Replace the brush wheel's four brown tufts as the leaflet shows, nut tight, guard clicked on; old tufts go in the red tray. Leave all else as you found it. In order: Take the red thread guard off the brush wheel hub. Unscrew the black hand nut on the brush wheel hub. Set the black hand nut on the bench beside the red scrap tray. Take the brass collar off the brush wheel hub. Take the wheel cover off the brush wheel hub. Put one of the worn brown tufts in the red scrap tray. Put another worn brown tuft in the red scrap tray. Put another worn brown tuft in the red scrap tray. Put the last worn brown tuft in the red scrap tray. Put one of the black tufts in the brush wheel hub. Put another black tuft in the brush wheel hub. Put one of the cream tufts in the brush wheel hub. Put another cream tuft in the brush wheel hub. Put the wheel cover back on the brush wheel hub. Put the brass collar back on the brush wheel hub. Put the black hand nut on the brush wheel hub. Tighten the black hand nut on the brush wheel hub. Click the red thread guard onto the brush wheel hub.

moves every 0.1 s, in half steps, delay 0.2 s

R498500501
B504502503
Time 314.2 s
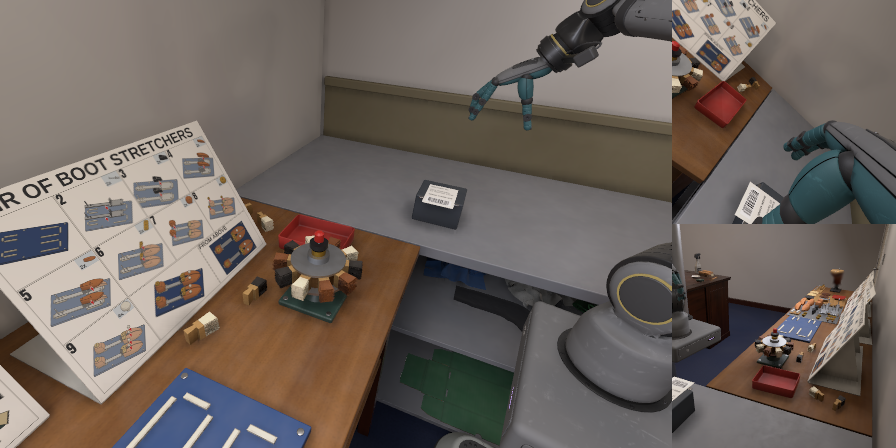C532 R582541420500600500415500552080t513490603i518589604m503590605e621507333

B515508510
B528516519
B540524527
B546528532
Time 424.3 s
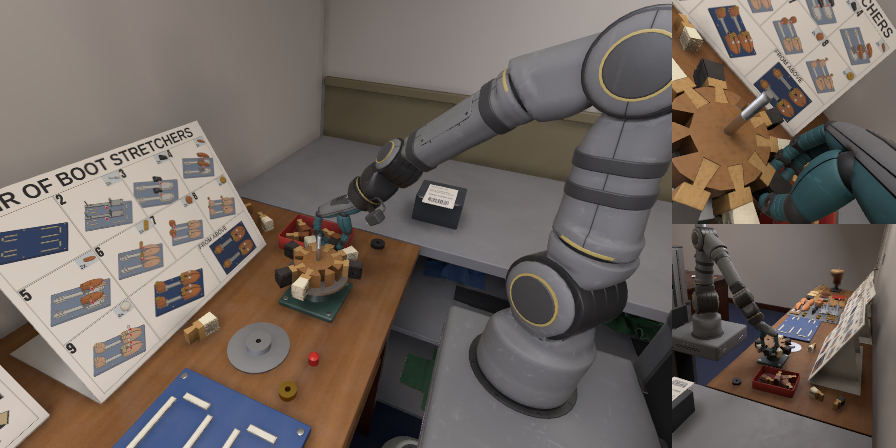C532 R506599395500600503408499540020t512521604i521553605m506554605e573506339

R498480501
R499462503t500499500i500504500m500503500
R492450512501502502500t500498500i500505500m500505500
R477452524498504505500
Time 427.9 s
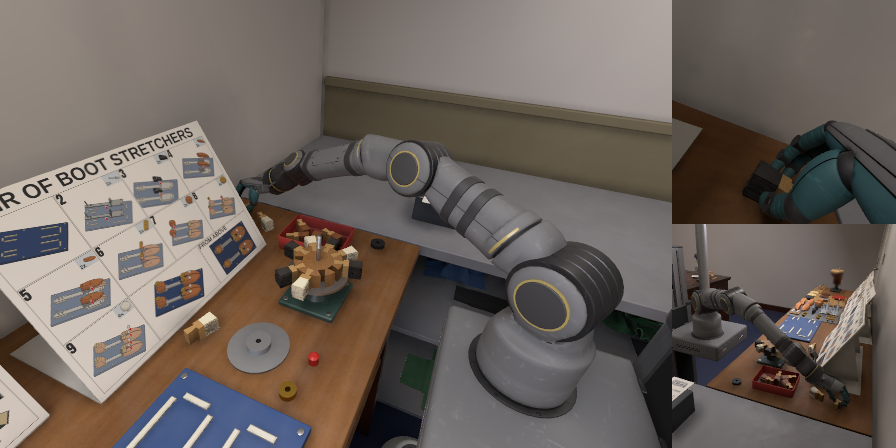C532 R448615451460591492431475568016t513524604i520553605m506552605e540554387

Rt501506498i500498499m499498498
Rt501512496i499495498m499495497
Rt501516495i499493498m500493497
Rt501514496
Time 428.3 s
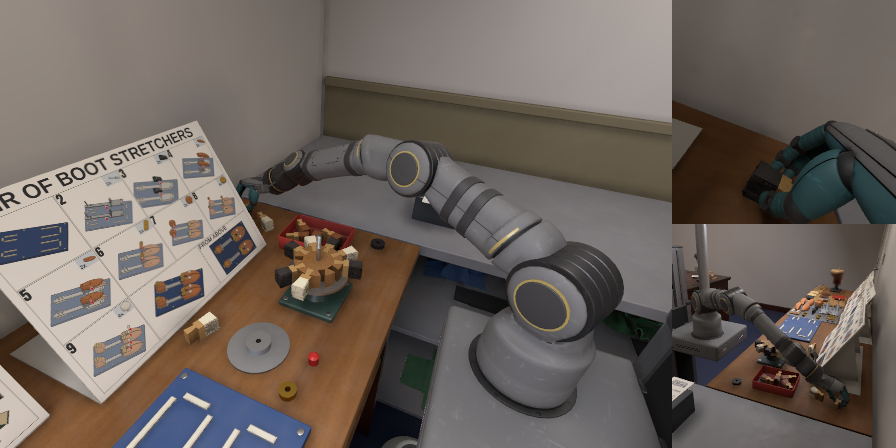C532 R448615451460591492431476568014t513525604i520552605m505552605e540555387

Ri499493498
Rm500493497
hold
hold
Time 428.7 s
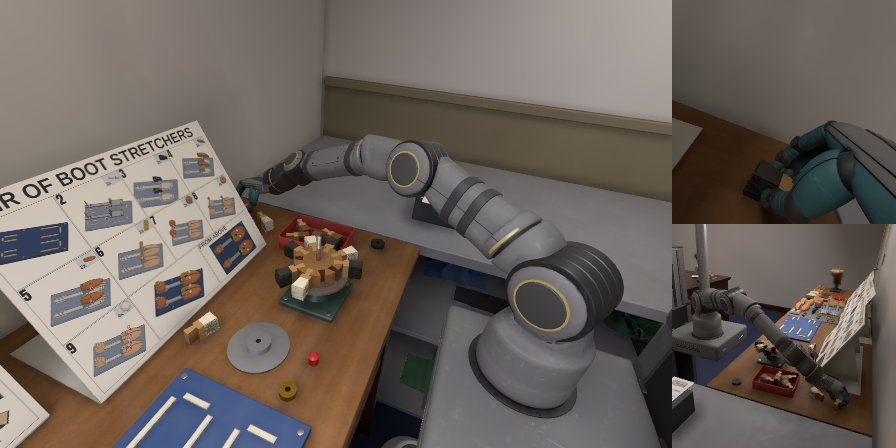C532 R448615451460591492431476568013t513526604i520552605m506552605e540555387

R500478500
R504454499
R522428490500490500500
R545418477500476500500
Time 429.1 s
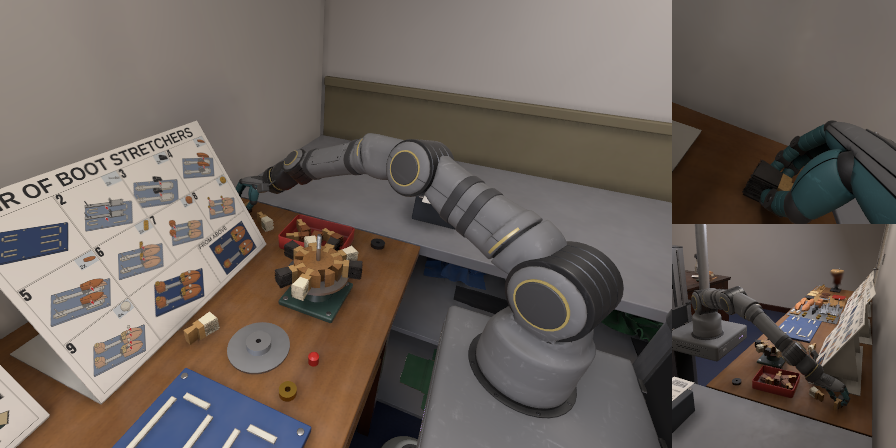C532 R448611451460591492431475568013t513526604i520552605m506551605e540552386

R575426461500460500500
R598442448500446500500
R612460440497438499500
R617472436497434499500
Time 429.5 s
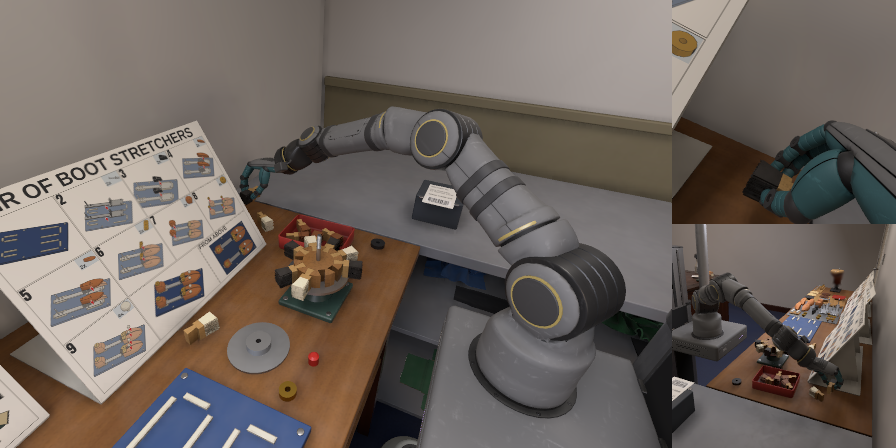C532 R460599445462591484418475552013t513526604i520552605m506551605e552539387

R619484436497432499500
R619492436499432498500
R619500436499432498500
R618506434499432498500
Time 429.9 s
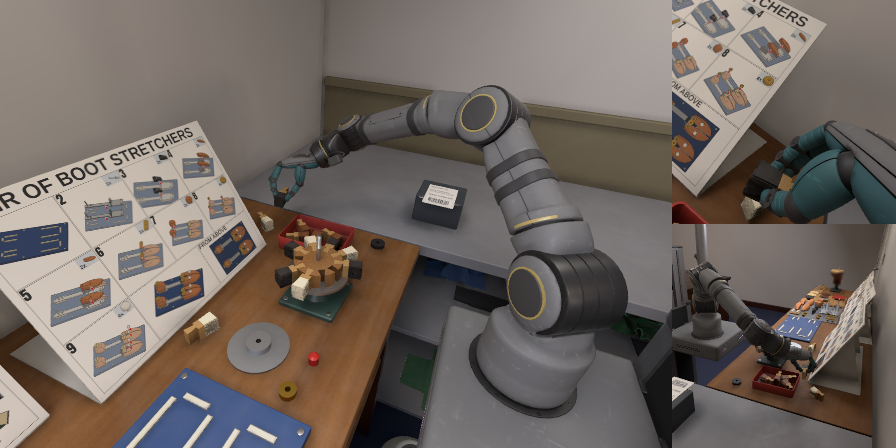C532 R482595433473592470404476514013t513526604i520552605m506551605e567533388

R618512434499434496500
R616518434499434496500
R614528435499434496500
R613536436497436499500
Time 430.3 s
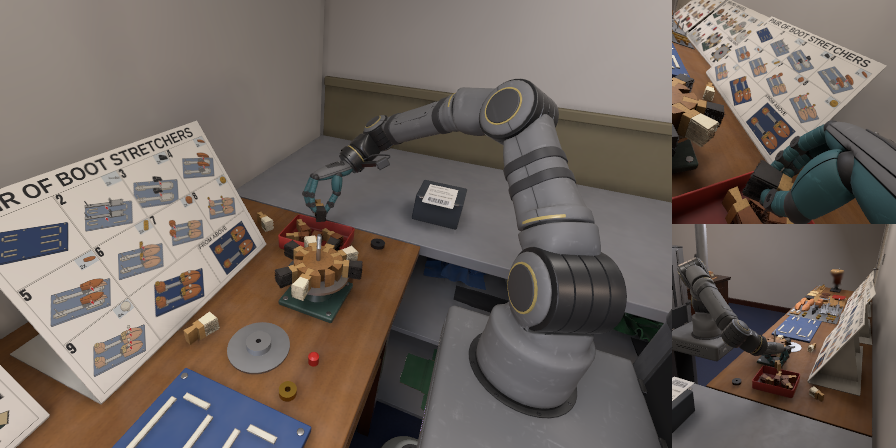C532 R504597420488592463406478474013t513526604i520552605m506551605e574531388

R602546442497442499500
R586554450499450498500
R558556467499464498500
R533552481499478498500
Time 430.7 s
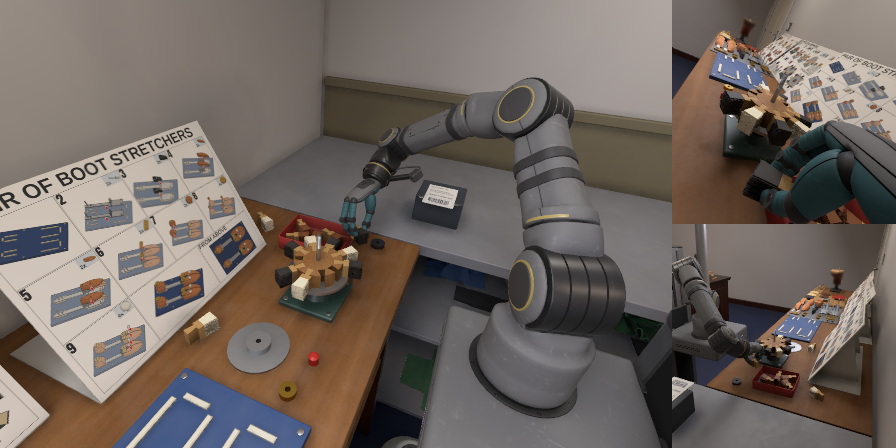C532 R524605410503592461421478442013t513526604i520552605m506551605e578531388

R514534491
hold
hold
R500500500
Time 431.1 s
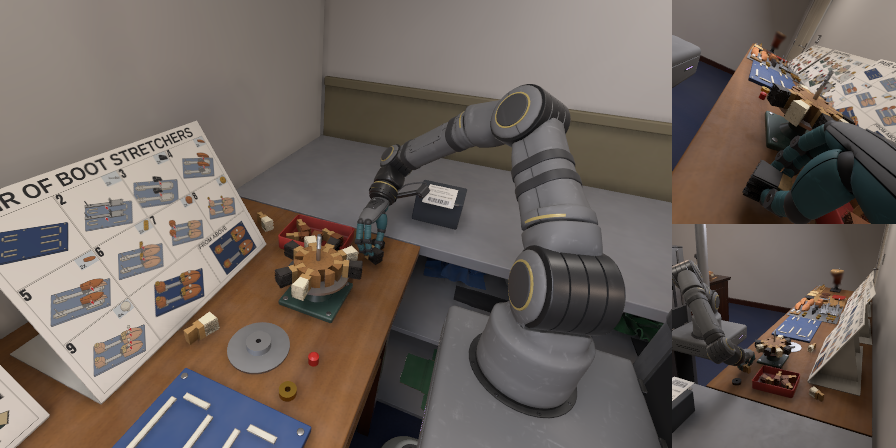C532 R528612407507592461427478435013t513526604i520552605m506551605e579534389

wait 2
R498510501501500497500
R498518501502502495500t500510497i499495498m499495498
R498518501502502495500t500504499i500498499m500498499
R500510500t500499500i500501500m500501500
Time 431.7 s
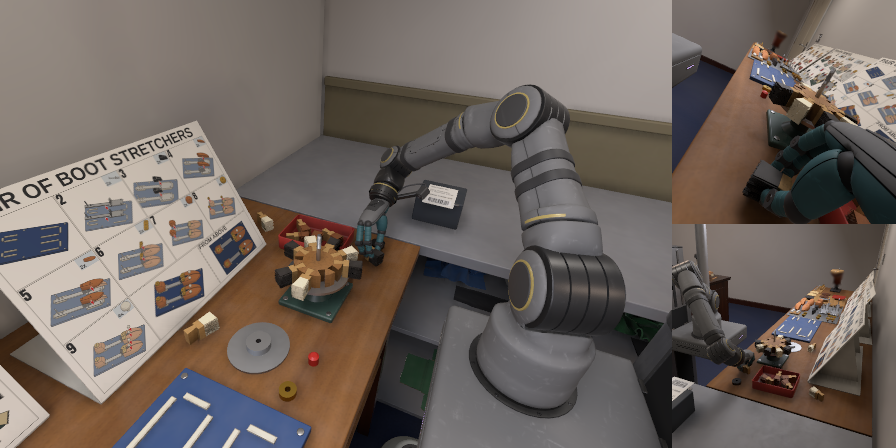C532 R528613407508592462427480435013t513526604i520552605m506551605e578534390

Rt500499500i500502500
Rt500498500i500502500m500502500
Rt500498500i500503500m500503500
Rt500496500i500504500m500504500
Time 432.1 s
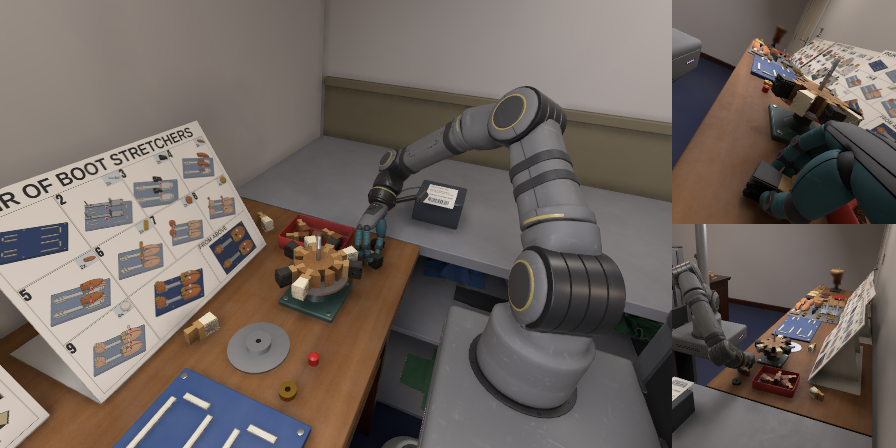C532 R528615407509592462426481435017t512524604i520554605m506553605e578534390

Rt500497500i500504500m500504500
Ri500503500m500503500
Rm500502500
R500496500
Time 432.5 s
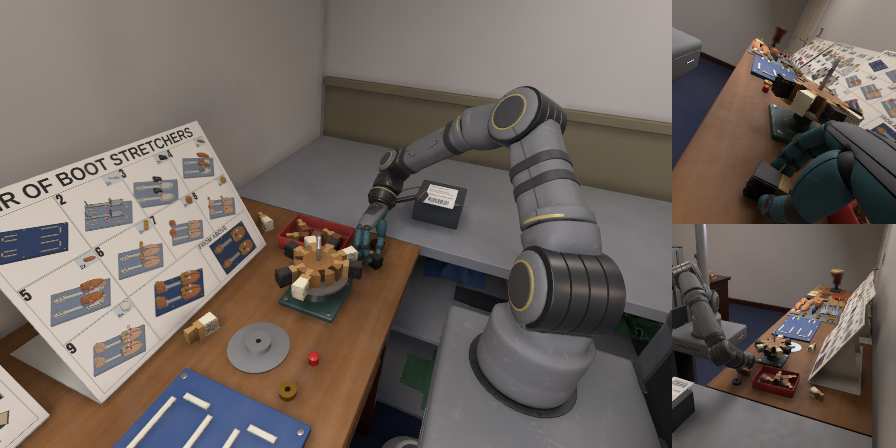C532 R528615407509592462426481435025t512521604i520558605m506558605e578534390

R500480500
R498458501
R494434507502510499500t501499500
R489420515502524499500t501498500i500502500m499502500
R480420531506550500500
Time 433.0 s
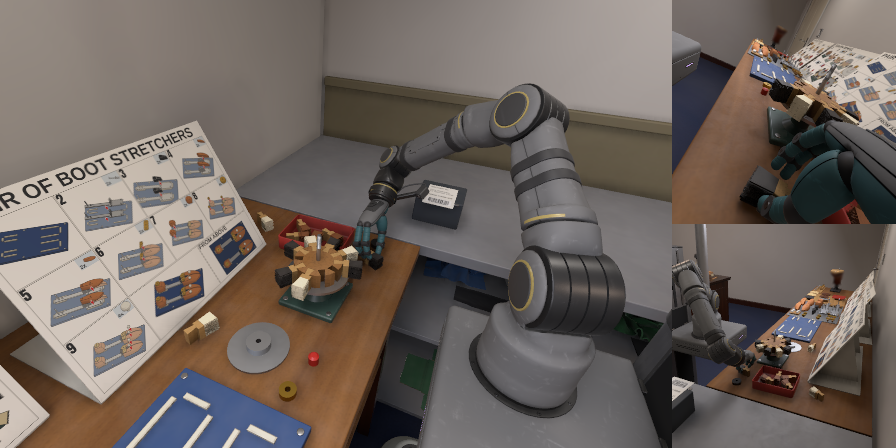C532 R528610407509592462426481436025t512520604i520558605m506559605e578531388

R470428546509574501500
R467442553512592498500
R465452554512598498500
R468464551511600496500
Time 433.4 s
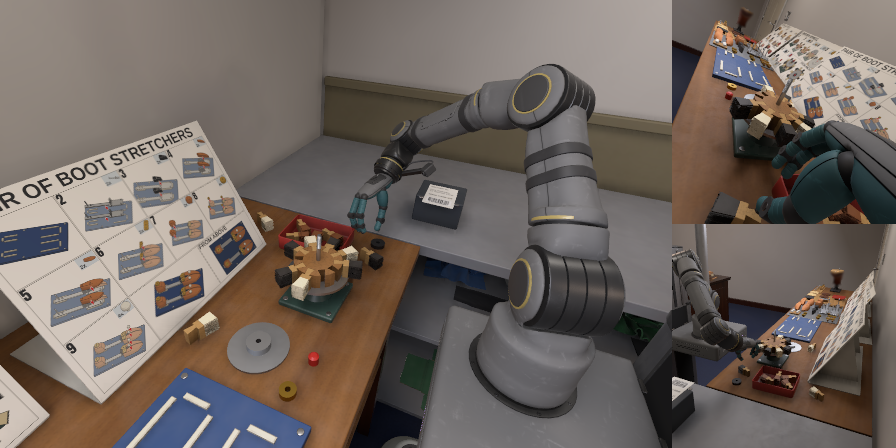C532 R524596413497594466408484464029t513519604i520560605m505560605e581521378

R469470548511602494500
R471476543510606492500
R473480536509604490500
R480486527507594489500
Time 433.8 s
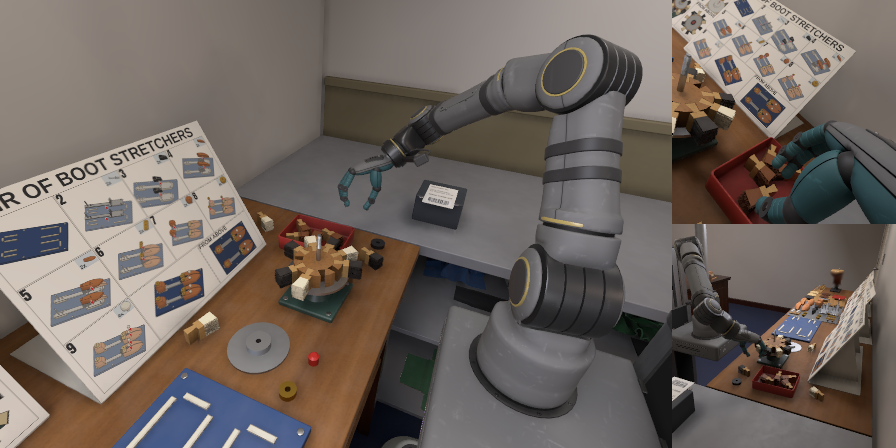C532 R518590422483596477402487518029t513519604i520560605m505561605e580514367

R486492518504584488500
R489494515505576490500
R490494508503564492500
R493496503502554493500
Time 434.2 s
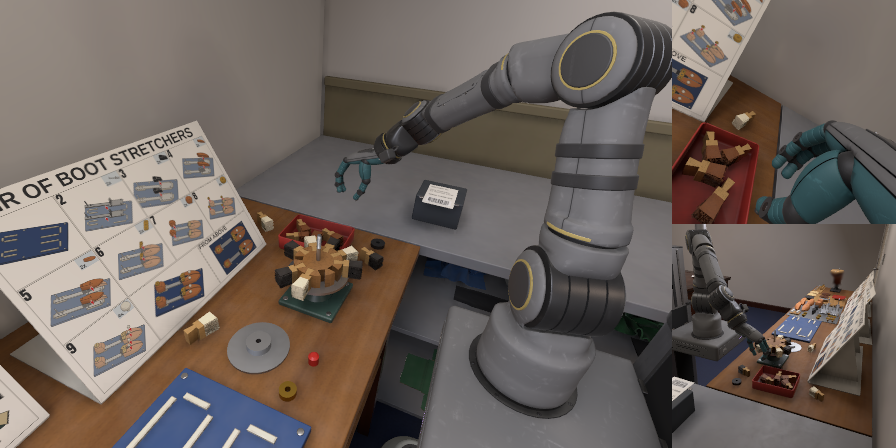C532 R514587428482598494434493575029t513519604i520560605m505561605e574508351

R496498501500548494500
R496498501500548494500
R501500497500556494500
R505502492499568492500
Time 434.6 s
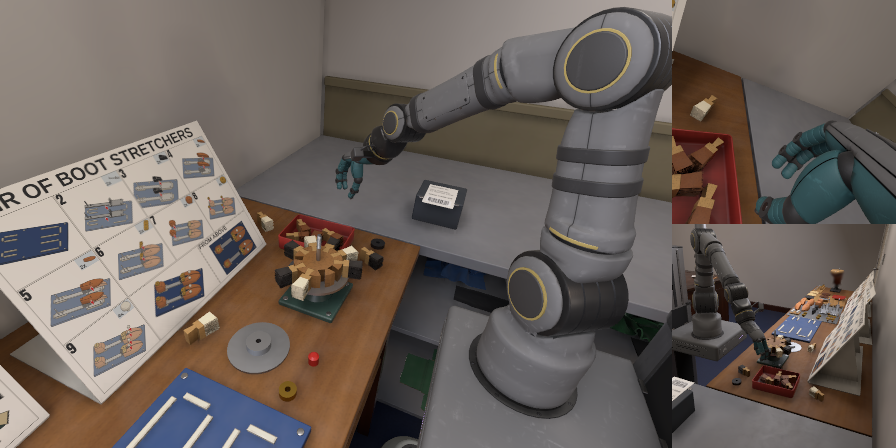C532 R513586429485599500463494593029t513519604i520560605m505561605e571507347

R513506484498580490500
R523512470496590491500
R534522453494596489500
R546534435493592492500
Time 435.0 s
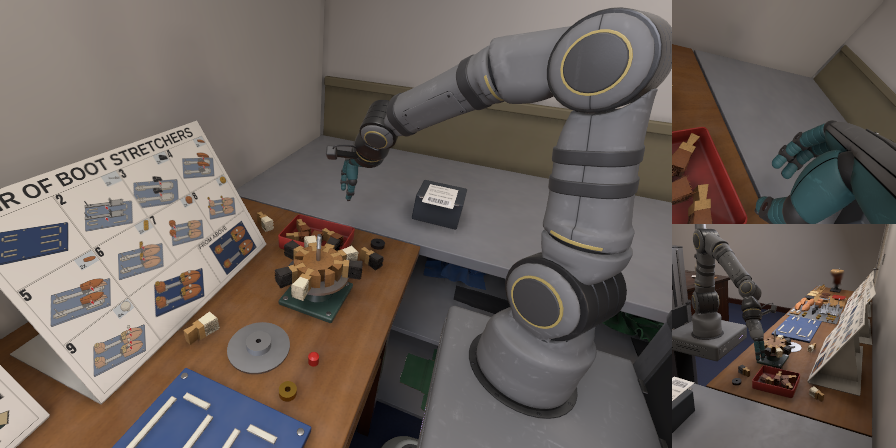C532 R515587427492600504506497600029t513519604i520560605m505561605e568508348

R553544424491582493500
R556552421492568495500
R550554428492552497500
R537548445495534498500
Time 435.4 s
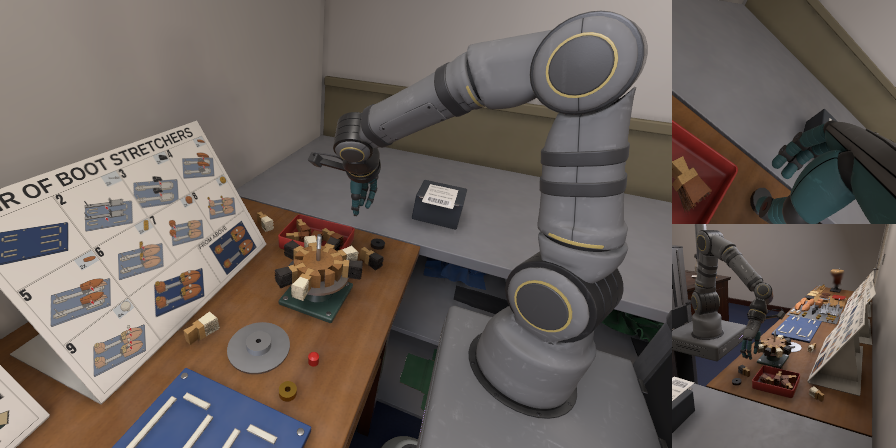C532 R523593415498600503558499582029t513519604i520560605m505561605e565509349

R524536467495518498500
R510520486497508499500
hold
hold
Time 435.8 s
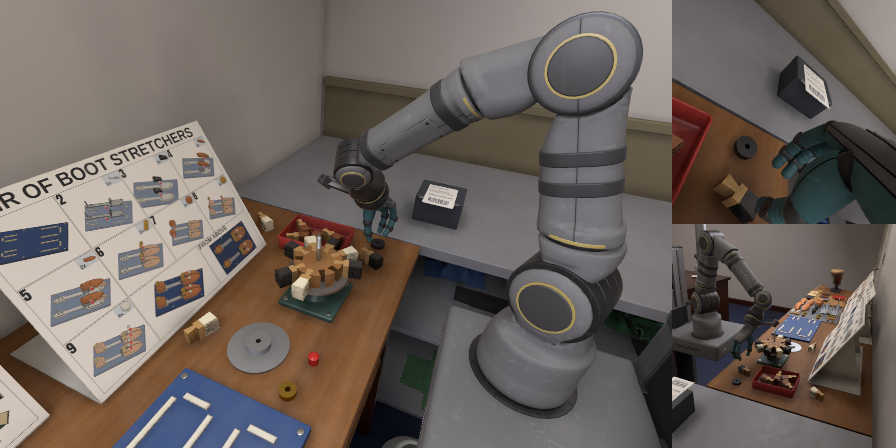C532 R530601406500600500573500568029t513519604i520560605m505561605e564509349

hold
R500516500500498500500
R501532502
R501548502500496500500
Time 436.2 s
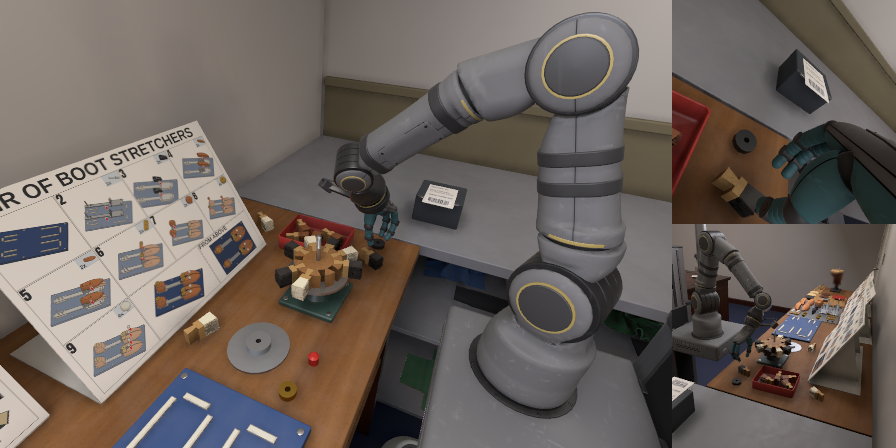C532 R530603406500600500573500568029t513519604i520560605m505561605e564509349

R499552503
R500546500
R500532500t500502500i500498500m500498500
R500518500t500504500i500496500m500496500
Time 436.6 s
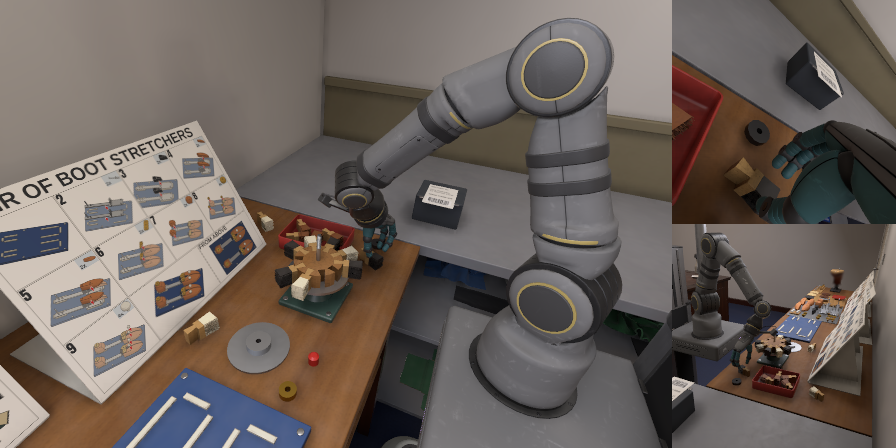C532 R530612406500600500572500569029t513519604i520560605m505561605e560511353

hold
Rt500503500i500496500m500496500
Rt500503500i500496500m500496500
Ri500496500m500496500
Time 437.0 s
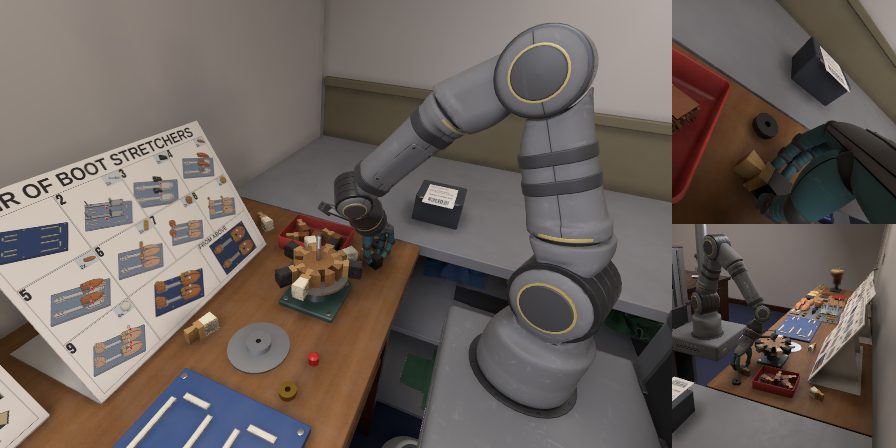C532 R530614406500600500572500569021t513522604i520556605m505556605e559512354

Rt499503500i500496500m500496500
Ri500496500m500496500
Rt500498500i500496500m500501500
Rt500503500i500499500m500499500
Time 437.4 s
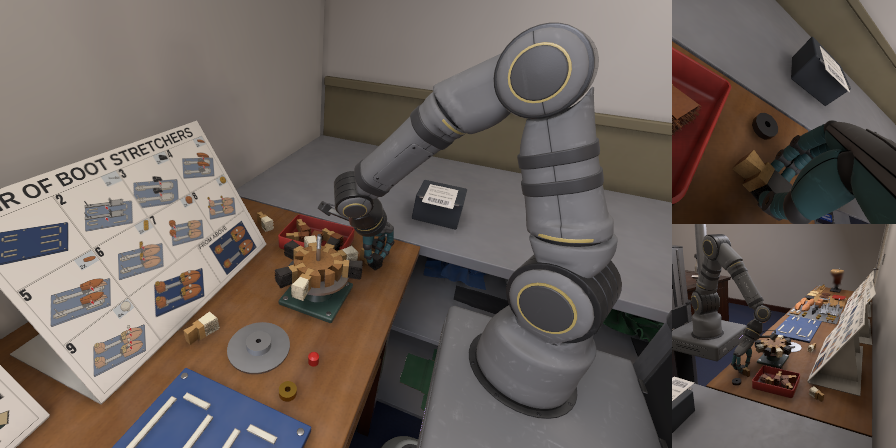C532 R530614406500600500572500569016t513524604i520552605m505553605e559512354

R500498500t501510498i499498499m500496498
R500480500t502516495i499496498m500493497
R499456496t502516495i499494498m500493497
R499426481499506498500t501515495i499492498m500491497
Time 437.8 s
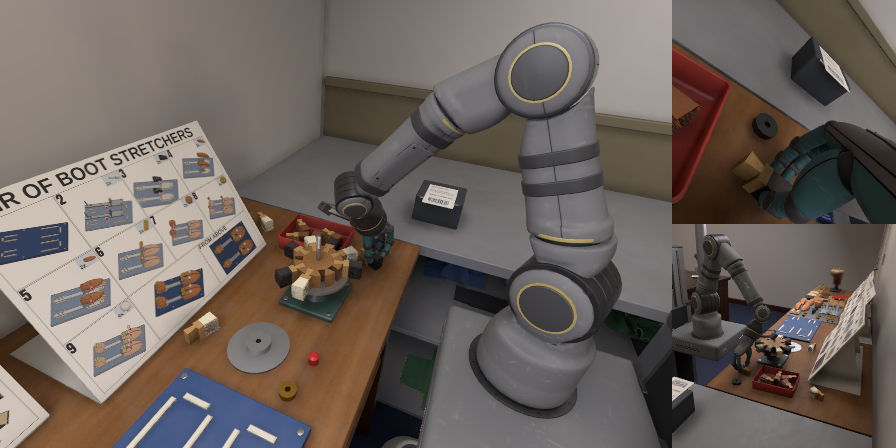C532 R530613406500600500572500569014t513525604i520551605m505553605e560511354

R498406462499510498500
R493402432497518499500
R485412409498524501500
R471430391499532498500
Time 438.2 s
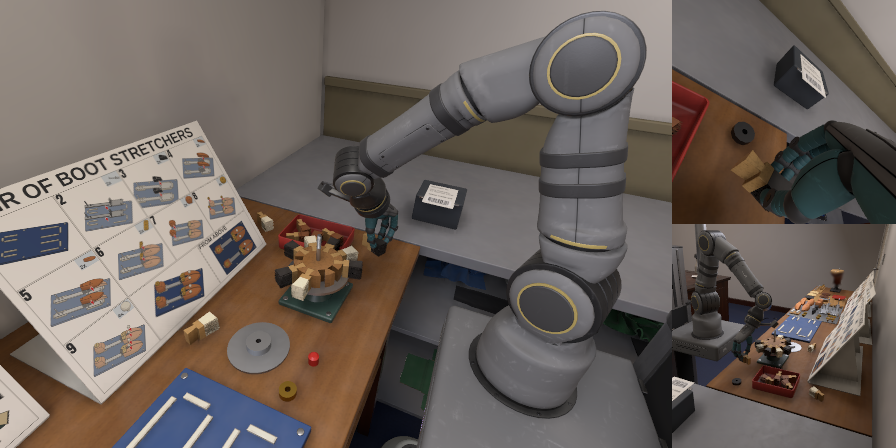C532 R530598399500600500576500565013t513526604i520551605m506552605e567508345

R457450386499536498500
R436470387497540497500
R420486398497542499500
R412500416497538499500
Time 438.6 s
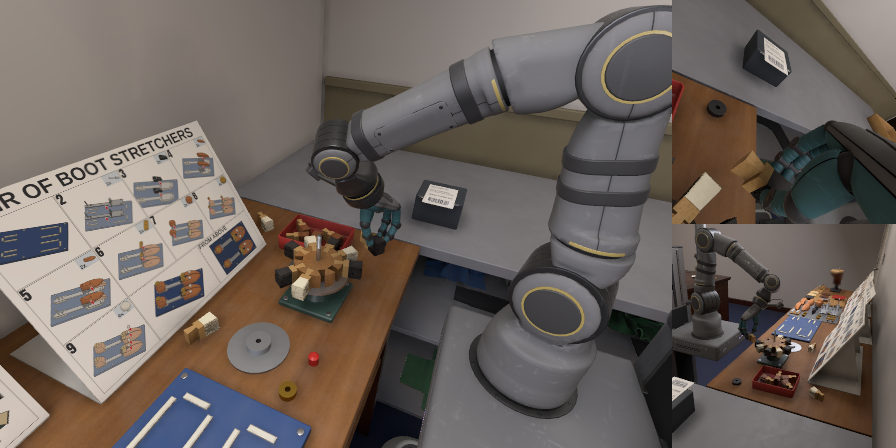C532 R523587379500600500588500547013t513526604i520551605m506552605e568507341

R414510436497534499500
R429518459497526499500
R448522475499518498500
R472516489
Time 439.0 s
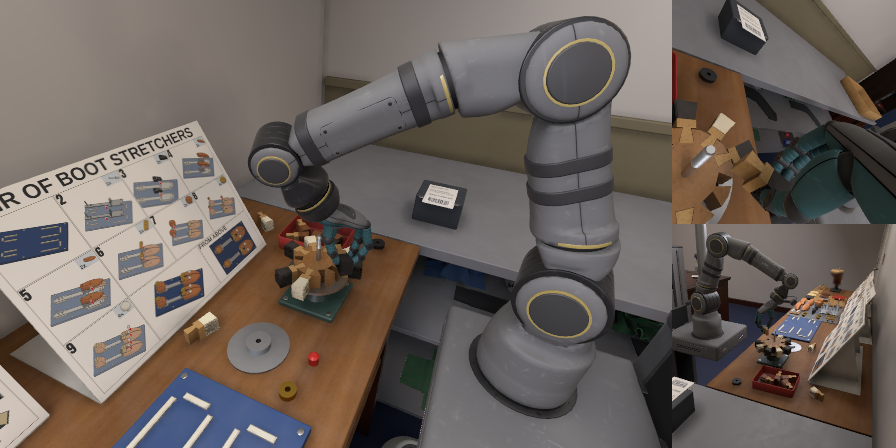C532 R507588366501600499596499527013t513526604i520551605m506552605e554511347

hold
R498500501
hold
hold
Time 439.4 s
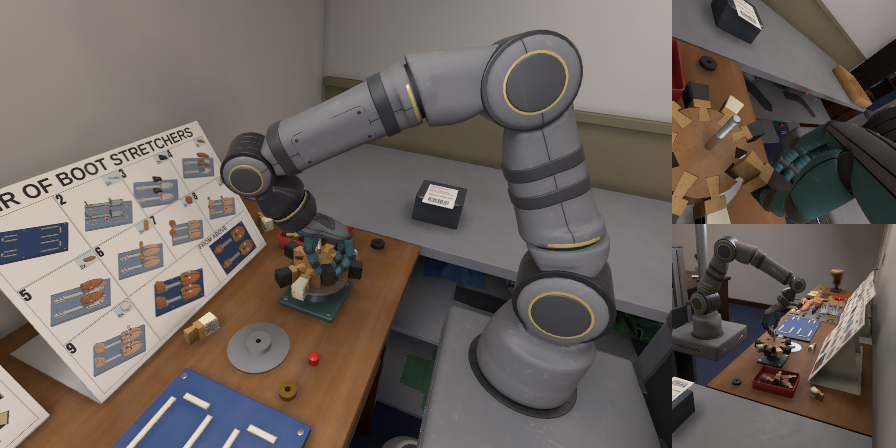C532 R504590364502600499597499523013t513526604i520551605m506552605e550513348

R498504501498502501500
R496506501500504500500
R497508503500504500500
R499506503
R501506502
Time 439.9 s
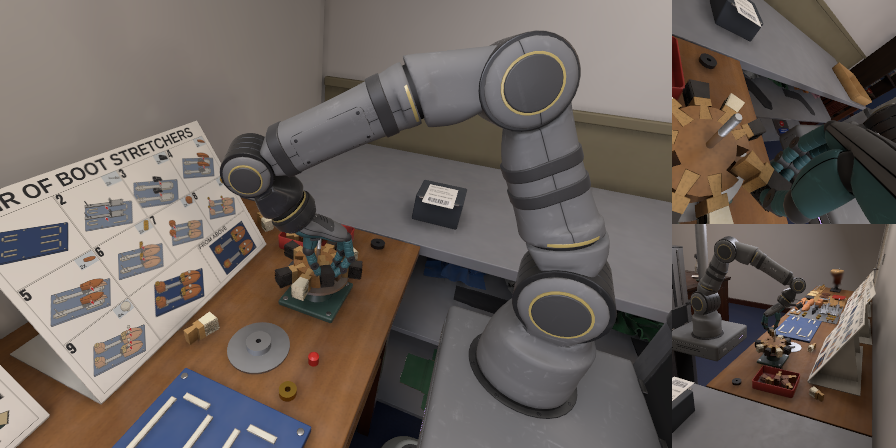C532 R503591364501600499598499522013t513526604i520551605m506552605e549514349

R503504501
R503504501
R503504501
R501504502
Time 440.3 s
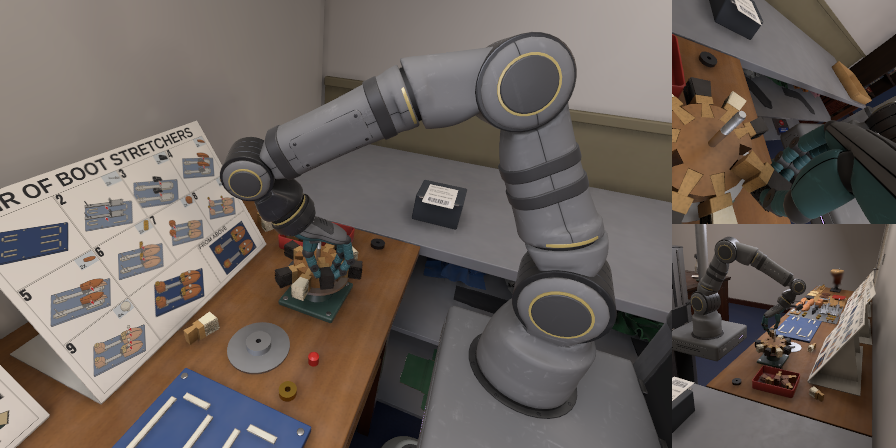C532 R504592364501600499598499522013t513526604i520551605m506552605e549514349

R500504500
R498504501
hold
hold
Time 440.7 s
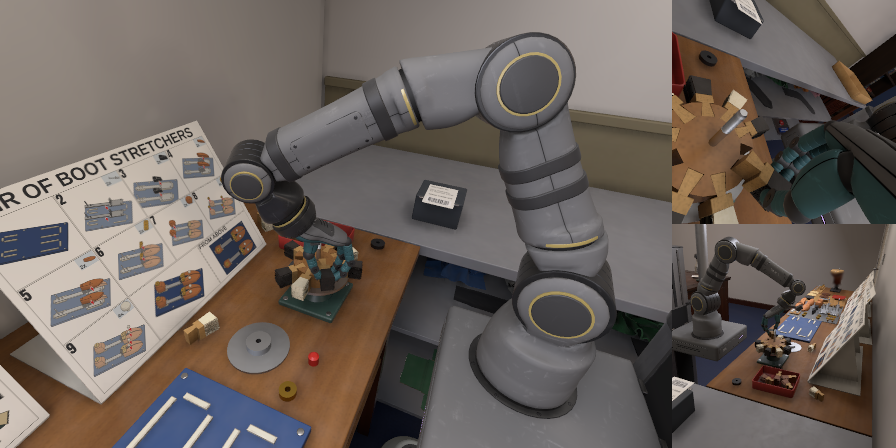C532 R504593364501600499598499522013t513526604i520551605m506552605e549514349

hold
R501512502
R501524502
R499530503
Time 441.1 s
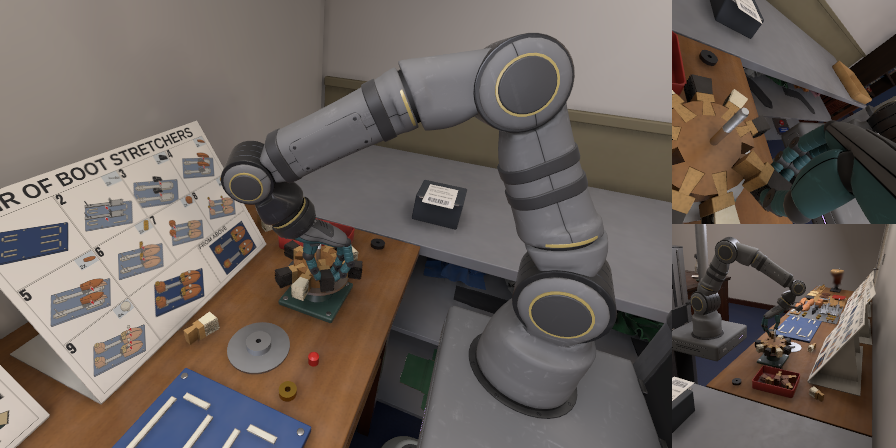C532 R504593364501600499598499521013t513526604i520551605m506552605e549514349

R501528502t501511497i499495498m499493497
R500520500t500504499i500498499m500498499
R500510500t500499500i500501500m500501500
Rt500499500i500501500
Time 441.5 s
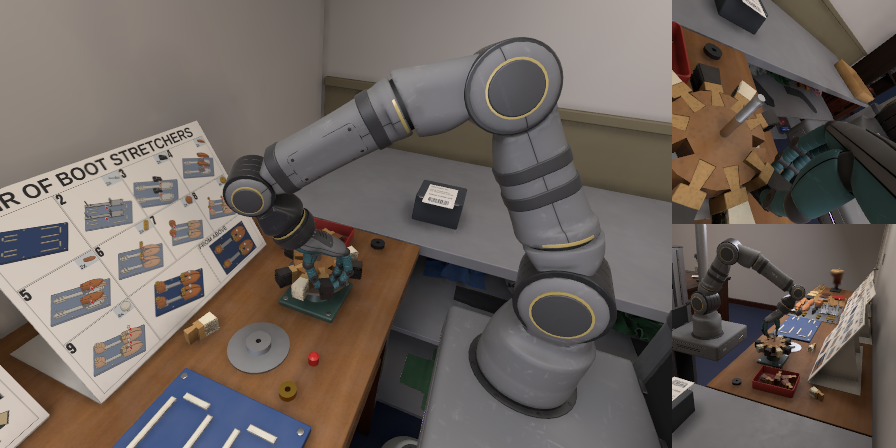C532 R504599364501600499598499522014t513525604i520551605m506552605e547516350

Rt500499500i500502500m500502500
Rt500498500i500503500m500502500
Rt500497500i500503500m500503500
Ri500503500m500503500
R501496502t500499500i500503500
